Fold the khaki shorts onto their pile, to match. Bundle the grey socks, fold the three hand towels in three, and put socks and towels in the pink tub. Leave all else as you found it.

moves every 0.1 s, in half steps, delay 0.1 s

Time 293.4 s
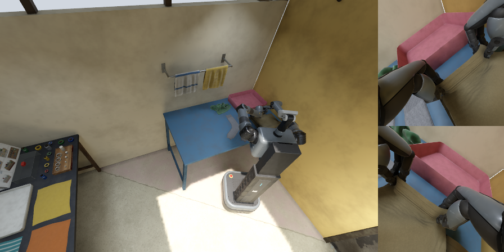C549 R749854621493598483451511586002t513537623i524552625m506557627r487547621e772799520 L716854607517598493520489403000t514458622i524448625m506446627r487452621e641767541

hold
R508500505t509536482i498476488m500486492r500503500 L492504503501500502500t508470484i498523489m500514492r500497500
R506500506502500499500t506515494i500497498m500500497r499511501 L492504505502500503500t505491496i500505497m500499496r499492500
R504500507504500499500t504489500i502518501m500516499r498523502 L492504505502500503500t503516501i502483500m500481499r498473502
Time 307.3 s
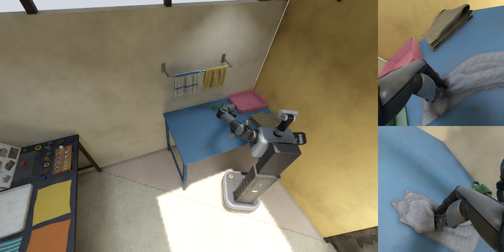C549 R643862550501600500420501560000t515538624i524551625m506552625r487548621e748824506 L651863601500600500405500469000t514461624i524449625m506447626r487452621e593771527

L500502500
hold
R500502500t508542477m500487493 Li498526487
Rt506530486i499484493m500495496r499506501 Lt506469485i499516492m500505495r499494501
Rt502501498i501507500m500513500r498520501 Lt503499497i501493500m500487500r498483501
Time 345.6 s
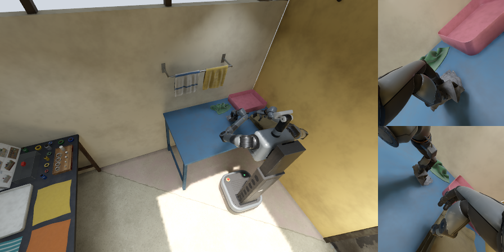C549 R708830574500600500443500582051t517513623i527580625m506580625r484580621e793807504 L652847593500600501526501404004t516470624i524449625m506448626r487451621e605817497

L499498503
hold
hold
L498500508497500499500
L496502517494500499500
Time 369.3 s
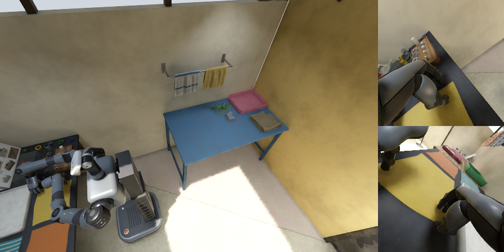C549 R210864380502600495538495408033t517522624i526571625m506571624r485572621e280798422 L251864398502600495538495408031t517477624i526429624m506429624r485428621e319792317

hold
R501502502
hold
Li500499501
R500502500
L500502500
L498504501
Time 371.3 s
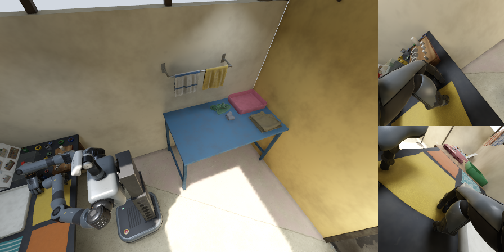C549 R210865380501600496538496408033t517522623i526571625m506571624r485572621e280798421 L251865398502600496538496408031t517478624i526430624m506429624r485428621e319791318

R501508494i499494500m500495500r500495500 L501508494t500495500r501506500e495490496
R502508492t500505500i499494500m500495500r500495500 L502508492t500496500i500504500m500505500r501506500e494486494
R503508491t500506500i499494500m500495500r500495500 L503508491t500496500i500505500r501506500e496490493
R505508490i499494499m500495500r500495500 L503508491t500496500m500505500r501506500
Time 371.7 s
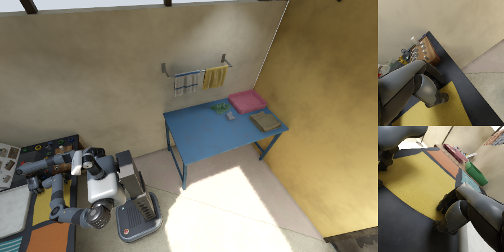C549 R210865380501600496538496407026t516523624i525564625m506565624r486566621e280799421 L251864398501600496538496408023t517472624i526430625m506434624r486436621e318789317

R504510488t501509499i499493499m500495500r500495500 L504510488t500496500i499507499m500505500r501506500
R504510488t501511499m500495500r500495500 L504510488t500496500i499508499m500505500r501506500
R503510486t501512499i500496500m500495500r500495500 L502510489t500496500m500505500r501506500
R502510489t501511499i500496500m500495500r500495500 L501510487t500496500i499508499m500505500r500505499
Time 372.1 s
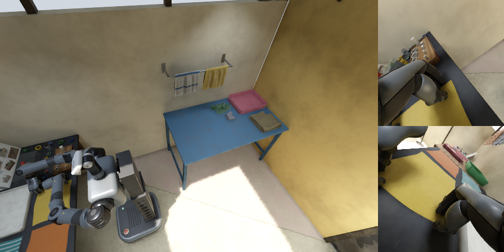C549 R210864379501600496538496407019t516522625i524556624m506559625r486559621e280799422 L252864397501600496538496408015t517467624i526431625m506441625r487443621e318789315

R502510489t501511499i500496500m500495500r500495500 L501510487t500496500i499509499m500505500
R503510491t501512499m500495500r500495500 L501510487t500496500i499509499m500505500
R503510491t501512499 Lt500496500i499509499r500501500
R503510493t501512499 L500510493t500495500i499509499
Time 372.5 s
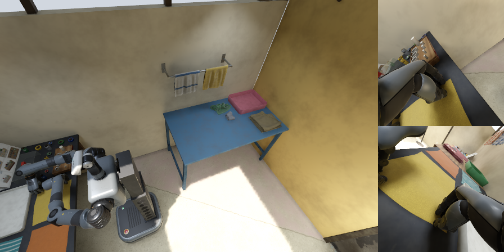C549 R211864377501600496538496408009t516527625i524552624m506553625r487553621e280800422 L252864396501600496538496408006t517463624i525434626m506447625r487448621e318789313

Rt501513498 Li499510499
Rt501512497i500499499m500499499 Li499511498
R501510494t503524492i499491497m500496498 Li499512498
Rt505534485i499484493m500492496 Lt500496499i499509498m500501500
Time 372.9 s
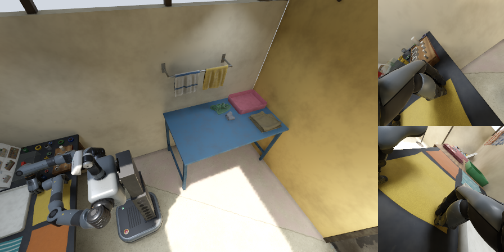C549 R211865377501600496538496408000t516534625i524551624m506551624r487552621e280800422 L252864396501600496538496408000t517458624i525437626m506448625r487449621e318789313

Rt507539478i498479489m500490494 Lt501484494i499514495m500505498
Rt506533482i498481490m500491495 Lt503472486i498520491m500509495
Rt505524487i499486493m500494497 Lt504471484i498520491m500510494
Rt507533480i498480489m500491495 Lt504478489i499515494m500508496
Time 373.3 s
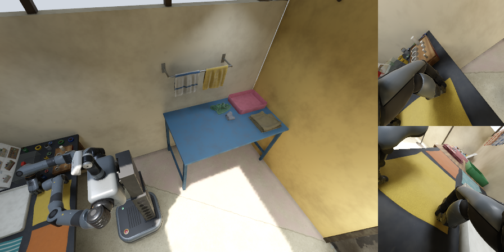C549 R211865377502600496538495408000t515544622i524549624m506549624r487552621e280800422 L252865395502600496538496408000t517453622i524445625m506449625r487449621e318789313

Lt502487494i499510496m500505498
Lt501495497i500505498m500503499
Rm500490494 Lt500503500i500501500m500501500
R499494496 L499498496m500501500
R501480494 L501484494m500500499
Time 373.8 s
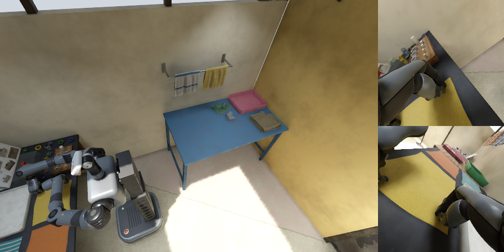C549 R211865377502600495538495408000t515544621i524549624m506550624r487552621e280800422 L252865395502600496538495408000t517454622i524444625m506449625r487449621e318789313

R501466494i498480489 L503470493m500500499
R502460496 L503462493e491474482
R504468495 L503470498e492472488
L502486499
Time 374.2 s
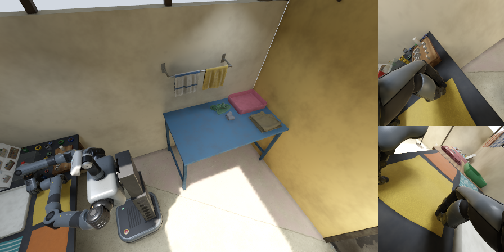C549 R211859376502600495538495408000t515544621i524549624m506550624r487552621e281800425 L252859394502600495538495408000t517456622i524444625m506448624r487449621e317785309

Rt506527486i499484492m500492496
Rt505520490i499488494m500495497
Rt503512494i499493497m500497499
Rt502509495i500496498m500500499r500502500 Lt499502500i500500499m500498501r500498501
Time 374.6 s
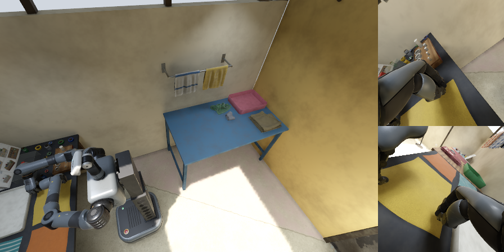C549 R212858375502600495538495408000t515544622i524550624m506550624r487552621e281800426 L252857394502600495538495408000t517456622i524444625m506448624r487449621e316783309

R499502498t501494499i501508501m500511501r499510501 L502502499503500501500t499512502i501492501m500489502r499490501
R499504498503500501500t500479501i502523502m500525503r498521501 L502506499t499523502i502482501m500483502r498482501
R499506498t500473502i502523502m500520502r498517500 L499506498503500501500t500524501i502481500m500482500r498479500
R499506498503500501500t500479502i502519500m500516500r499510499 L499504498504500502500i501488499m500486499r499486499
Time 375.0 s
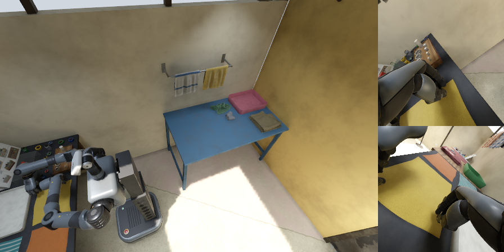C549 R211858375502600496538496408006t516537621i524558625m506561625r486561622e281799425 L253858394502600496538496408012t516466624i525437626m506439626r486439622e316784308

R501504497i501508499r499507499 L502504499504500502500m500491499r499493499
R501504497503500501500t501498500m500503499 L502504499503500501500t500502500
R499504498 L502504499503500501500r500499500
R499502498r500501500 L500504500503500501500t501499500m500500499
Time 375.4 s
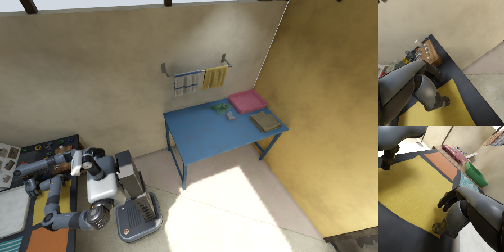C549 R211859375501600498538498408043t516517623i526576625m506576625r485574621e281800424 L253859393500600499538499408041t516482623i526425625m506425625r485425621e317785307

Ri500499500
hold
Rt501501501m500499500
R500500500
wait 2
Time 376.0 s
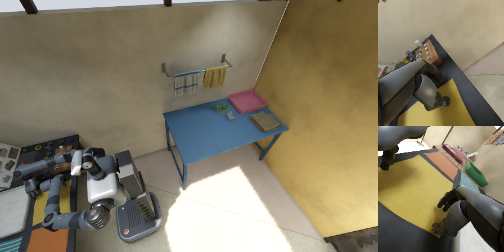C549 R211859375501600498538498407041t517518624i526576625m506575625r485575621e281799424 L253860393500600500538500408040t517482623i526425625m506425624r485425621e317786307

hold
hold
L503498501
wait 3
R500504500 L499504498
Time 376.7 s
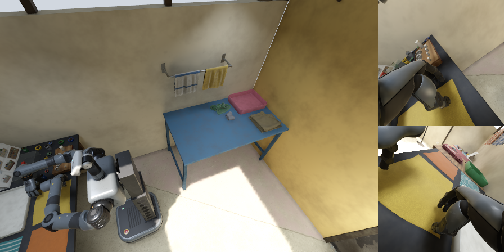C549 R211859375501600498538498408040t517518624i526576625m506575625r485575621e281799424 L253859394500600500538500407040t517482623i526425625m506425624r485425621e317785306

R500508500 L500508500
R500512500 L501512502
R500514500 L500514500
R502516499 L500516500
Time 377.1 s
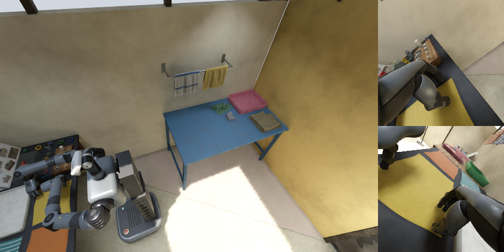C549 R211861375501600498538498408040t517518624i526576625m506575625r485575621e280800423 L253861394500600500538500407040t517482623i526425625m506425624r485425621e317786307

R502516499501500502500 L502518499
R500514500 L502514499
R500510500 L500508500
L500504500
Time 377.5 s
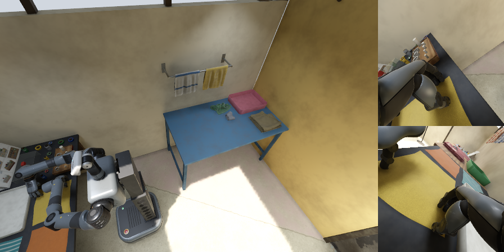C549 R211865375501600499538498407040t517518624i526576625m506575625r485575621e281801422 L253865394500600500538500407040t517482623i526425625m506425624r485425621e317788308

hold
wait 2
R500504500 L500504500
R500506500
L500506500
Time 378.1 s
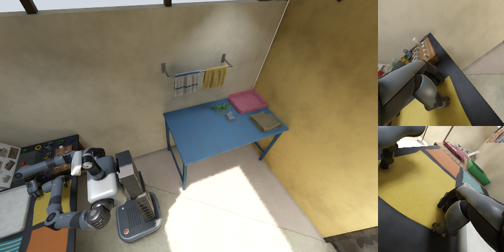C549 R211865375500600499538499407041t517518624i526576625m506575625r485575621e281800421 L253865393500600500538500407040t517482623i526425625m506425624r485425621e318789308

hold
hold
R502506499t500505500i499494500m500495500r500495500 L501506497t500495500i500505500m500504500r500505500
R502506496 L501506494
R501506494i499493500m500495500r500495500 L501506494m500504500r500505500
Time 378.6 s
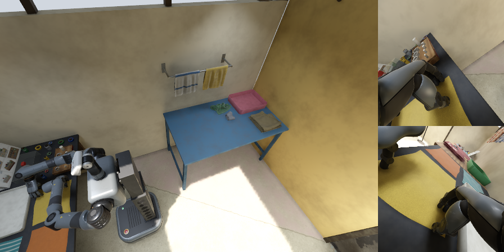C549 R211865375500600499538499408038t517518624i526573625m506572625r485573621e281801421 L253865393500600500538500407037t517481623i526426625m506427624r485428621e318789308

R503506493t500506500i499493500m500495500r500495500 L501506494t500495500i499506500m500504501r500505500
R502506492i499493500m500495500r500495500 L501506494i499505500m500504501r500505500
R502506492t501508500i499493500m500494500r500495500 L502506492t500496500i499506500m500505500r500505500
R502506492t501509499i499493499m500494500r500495500 L502506492t501495500i499507500m500506500r500505500
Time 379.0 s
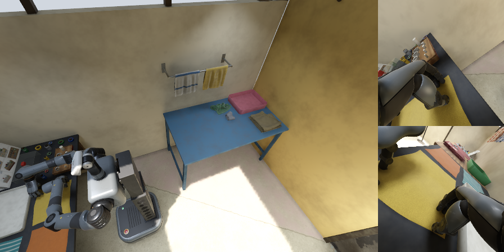C549 R212865374500600499538499407031t516518624i525564625m506566625r486567621e281801421 L253865393500600500538500407029t516477624i526430625m506432625r486434621e318789307

R505506492t501510499i499493499m500494500r500495500 L502506492t501495500i499507500m500506500r500505500
R503506491t500510499i499493500m500494500r500495500 L502506492t500495500i499509499m500505500r500505500
R502506492t501509499m500494500r500495500 L501508490t500496500i499511499m500506500r500505500
R503506491t500509500i499494500m500494500r500495500 L501508490t500495500i499510499m500506500r500505500
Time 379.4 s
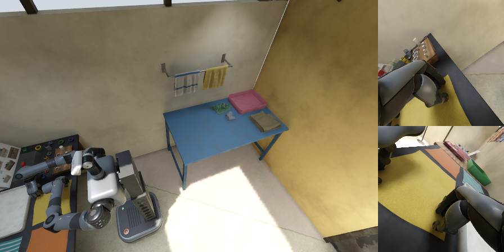C549 R212865373500600499538499407019t516523624i524556625m506559625r486561621e281801422 L254864392500600501538501407018t517471624i525435626m506438625r486440621e318789305

Rt501509499m500494499r500495500 L502508489t500495500i499510499m500506500r500505500
R503506493t501510499m500495499r500495500 L502508489t500495500i499511498m500506499r500505500
R502508492t501511499m500497500r500495500 L502508489t500495500i499511498m500506500r500505500
R502506492r500496500 L502508489t500495500m500504500
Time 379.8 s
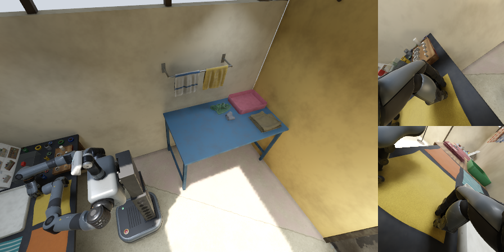C549 R212865372500600499538499408007t516528624i524551625m506552624r487555621e281802421 L254864391500600501538501408005t517466624i524442626m506446625r487446621e318789304

R503506491t500510499 L501506490t500495500
Rt500509499 L500506493t500495500
Rt500509499 Lt499500500
Rt501509499 Lt501486494i499510496m500504497
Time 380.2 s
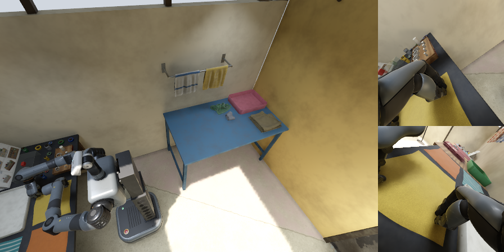C549 R213865370500600499538499408000t516535624i524551625m506551625r487552621e281802421 L255865389500600500538500408000t517460624i524447625m506449625r487448621e318788303

Rt502512497i500495498m500497499 Lt504472486i499518492m500509495
Rt503524490i499488494m500494496 Lt506463479i498523488m500511494
Rt504528487i499485493m500493496
Rt505533482i499482490m500492495
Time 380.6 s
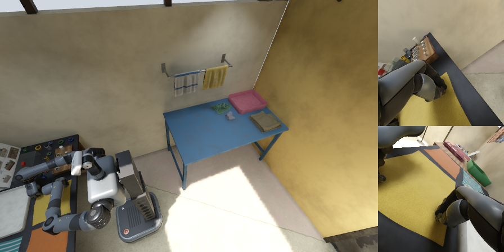C549 R213865370500600499538499408000t516542623i524550624m506549624r487552621e281802421 L255865389500600500538500407000t516455622i524449624m506450624r487448621e318788303

Rt505526486i499485492m500493496
Rt505527486i499484492 Lt507468481
Rt507534480i498479489m500490495
Rm500490494
Lt505474485i499518490m500508495
Lt504481490i499514494m500506497
R499504503 L497506499t503489494i499509496m500503498
R498506504 L497506502t501496498i500504499m500501500
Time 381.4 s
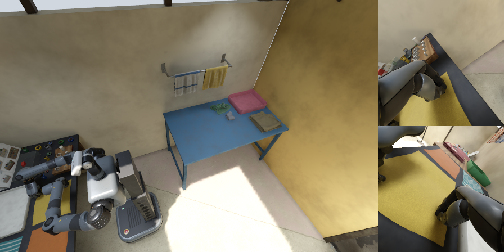C549 R213865370500600498538498408000t515545622i524550624m506550624r487552621e281802421 L255865389500600500538500407000t515455622i524449624m506450624r487448621e318788303

R497506509t507530482i498481490m500491495 L494508506t500503500i500499500m500498501
R494506513t505523487i499485492m500493496 L492508510
R492506517t503515492i499490495m500496498 L492508513t500501499e499498517
R492508517t502507496i499494498m500498500 L493508514t502485494i499506498m500502499e499498517
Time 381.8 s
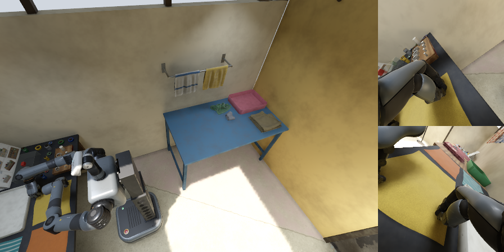C549 R213865371500600498538498408000t515545621i524551624m506551624r487552621e281802421 L254865390500600500538500407000t516461622i524450624m506450624r487448621e318789305

R492506517t501500499i500498500m500500501 L493508514t504470485i499515493m500507496e500502519
R493508519t500497500i500500501m500501501 L492506517t507463480i499518490m500509495
R494508516 L493506514i499518490m500509495
R494508513i500498499 L495506510
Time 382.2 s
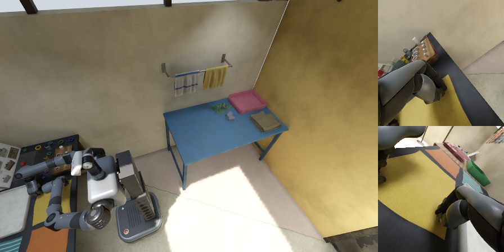C549 R212865374501600498538498408000t516542621i524554626m506551625r487552621e281801421 L253865393500600500538500407000t514457621i524452623m506450623r487448621e318788308

Rt500505498i499492497m500499499
Rt502520491i499482492m500494497 Lm500510495
Rt504532482i498476487m500490494 Lt508467482i498519490
Rt503525487i499481491m500492496
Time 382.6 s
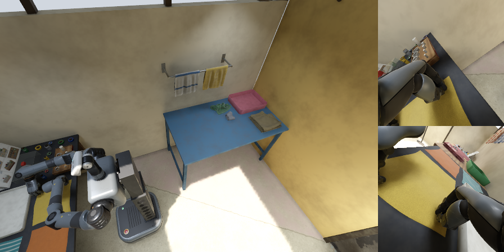C549 R211865375501600498538498408000t516544620i524552625m506551625r487552621e280800421 L253865394500600500538500408000t514456621i524452623m506450623r487448621e318789310

R498504504t503518490i499486493m500494496 L499502503t507469482i499517490m500509495
R499484503t502505496i500497498m500502500r499507501 L499484503t505483491i500505496m500500498r499493501
R500460500t500481502i502517503m500515502r499515501 L500462500t503510500i501484502m500482503r499485501
R501432494t497466503i502526502m500527502r498526501e498482530 L502434496t500532502i503471503m500471503r498474500
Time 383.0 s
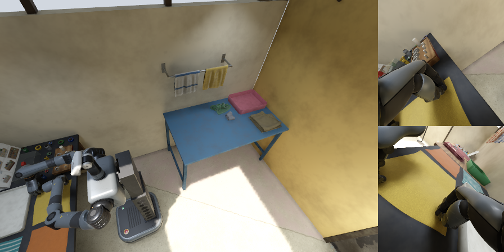C549 R211864376501600499538498407000t514547619i524551624m506553625r487553621e281800422 L253864394500600500538500407000t514454621i524450624m506448624r487447621e317788309

R503418493500502500500t497465503i503528501m500523501r498518499 L505418492t500535502i502475502m500477501r498481499
R505428492497506499500t501478501m500516499 L506428487501492502500t501525502i502481500m500485499
R504448495497514499500t503492500r499506499 L505448482504484502500r499494499e496460457
R503460498494520499500t503499501m500503499 L508462471504478502500t501502500m500497499r500496500e503466446
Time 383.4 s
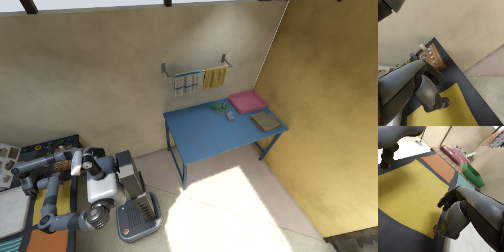C549 R211849374500600498536498407050t512513622i526579626m506579626r485576621e281797428 L253849393499600500540500408047t515485623i526423626m506421626r485424621e316780302

R504466499494524499500i500500499 L512466459505474504500i500499499m500500499e508474435
R507470500494526499500t501501501m500499500 L518470447505472504500t500499500e515488428
R509472499493526500500i500499500m500499500 L522472438505470504500i500501500e524498423
R510474501493526500500 L522474428505470504500
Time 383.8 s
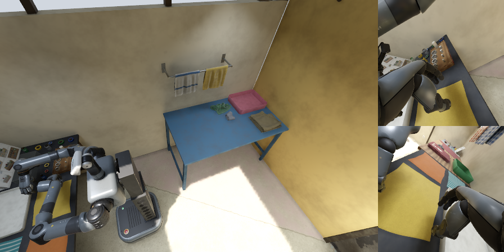C549 R212841374500600494519494402053t515512623i527581625m506582625r484580621e284798436 L255841384496600503557505418051t516487623i527419625m506419625r484420621e317774288

R510478501494524499500t501501500 L522480421505472504500i500501500
R510478501494524499500m500499499 L524482415505472504500
R512480500494526502500i500499499 L526482412504472502500
R512482500494526502500 L524482408504472502500
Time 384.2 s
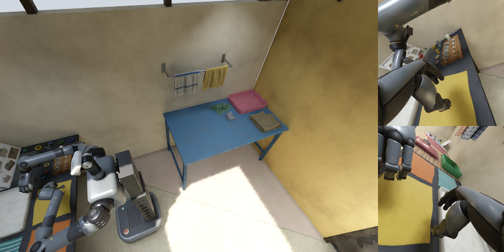C549 R214836374499599490500490401052t516513623i527581625m506581625r484580621e289800444 L260836367491599506573511433051t516487623i527420625m506419625r484420621e326777270

R513484501494524499500 L524484408505472504500e561504432
R514484500494524499500 L523486411505470504500e562500438
R513484498493526500500 L521486412504470502500
R513484498494526502500 L522486416502472503500
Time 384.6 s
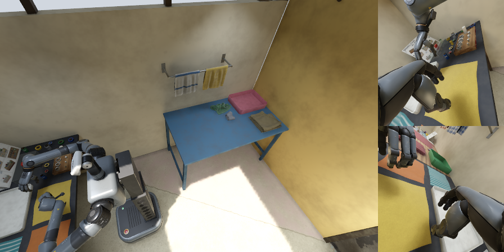C549 R217832374497599486480485403051t516513623i527580624m506580624r484580621e295801451 L266832347486599507586516451051t516487623i527420625m506419625r484420621e340778254

R517486496495526503500 L521484422502474506500
R519486492495528503500 L517484424500474507500
R521486489493528504500 L515486424500474507500
R523486485494528506500 L515486421500474507500e560486471
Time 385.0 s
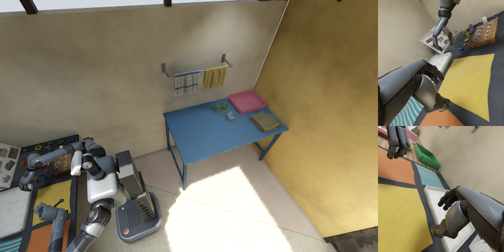C549 R220828372491598482461481410051t516513623i527580624m506580624r484580621e301802458 L270828329480598506593520470051t516487623i527420625m506419625r484420621e354779245

R527488483494528506500 L514486419500474507500
R529488479493528504500 L514486419500474507500
R531488475493528504500 L513488417500474507500
R533488474494528506500 L510488417500474507500
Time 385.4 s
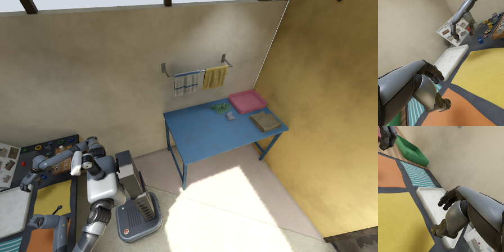C549 R226825369483597480444474422051t516513623i527580624m506580624r484580621e307805461 L273825312474597501596526490051t516487623i527420625m506419625r484420621e368776239

R535490473494528506500 L510490417500474507500
R535490470493528504500 L510490417500474507500e549474492
R539492468495528503500 L509490415500474507500
R539492465496528505500 L508490414500474507500
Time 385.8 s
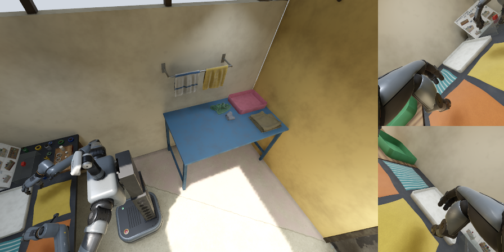C549 R233822363475595480429468437051t516513623i527580624m506580624r484580621e311813458 L276822293469595496594532509051t516487623i527420625m506419625r484420621e381772236

R538492466494526506500 L508492416500474507500
R532494472496522505500 L507494431499478506500
R521496481498516504500 L504496452499486506500
R511498491498508501500 L501498476499492503500
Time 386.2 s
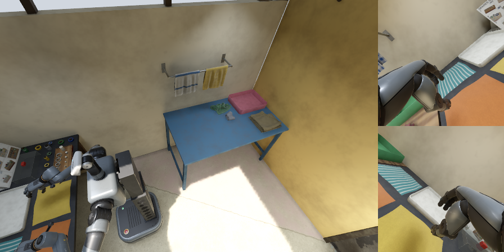C549 R241820356468593482420464453051t516513623i527580624m506580624r484580621e313821450 L278820275465593490589536526051t516487623i527420625m506419625r484420621e390768236

R503500498
R500500500500500500500
L501500502
hold
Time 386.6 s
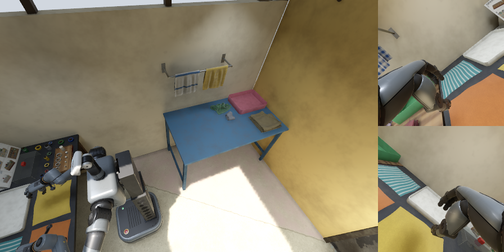C549 R243820354467593482418463456051t516513623i527580624m506580624r484580621e313823448 L278820272464593488588538529051t516487623i527420625m506419625r484420621e392767236

hold
B500500503
B500500509
B500500518
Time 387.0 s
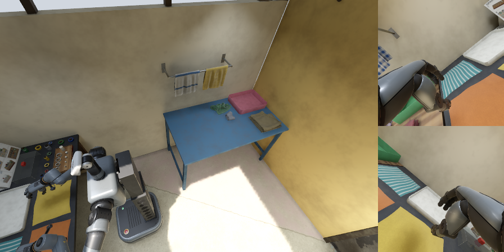C549 R243820354467593482418463456051t516513623i527580624m506580624r484580621e313823448 L278820271464593488588538529051t516487623i527420625m506419625r484420621e392767236

B500500525
L502500496 B500500532
R501498497 B500500537
B500500543
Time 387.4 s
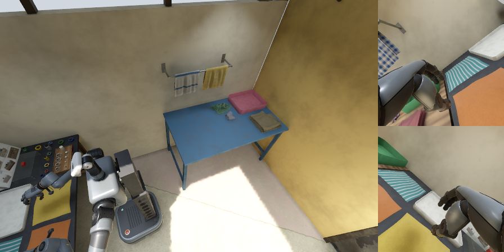C549 R244820342469593480422463450051t516513623i527580624m506580624r484580621e308823443 L287820263466593485585538536051t516487623i527420625m506419625r484420621e401767236

B500500548
B500500553
R502500499 B500500558
B500500563
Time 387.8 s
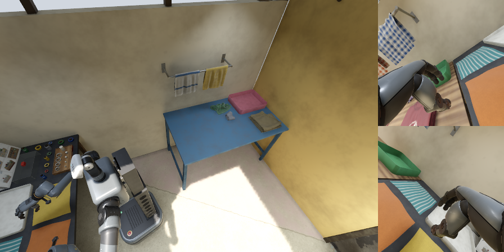C549 R250820321472593475431463438051t516513623i527580624m506580624r484580621e297823430 L304820249468593480579538549051t516487623i527420625m506419625r484420621e420767240

B500500568
L503500501 B500500572
B500500576
R502500499 B500500578
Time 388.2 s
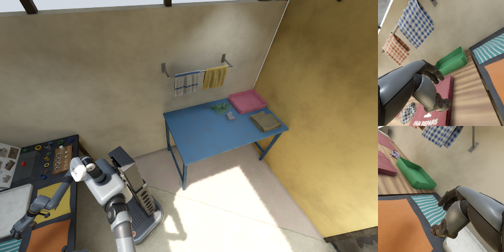C549 R263820293478593470445463425051t516513623i527580624m506580624r484580621e286823411 L330820234473593474567538564051t516487623i527420625m506419625r484420621e445767250

B500500580
B500500582
B500500583
B500500585
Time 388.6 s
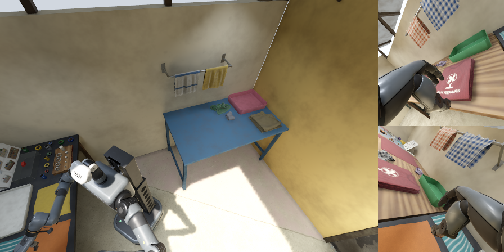C549 R284820265486593465465463414051t516513623i527580624m506580624r484580621e279823385 L365820225480593468549538579051t516487623i527420625m506419625r484420621e472767267

B500500585
B500500584
B500500583
L500498500 B500500582
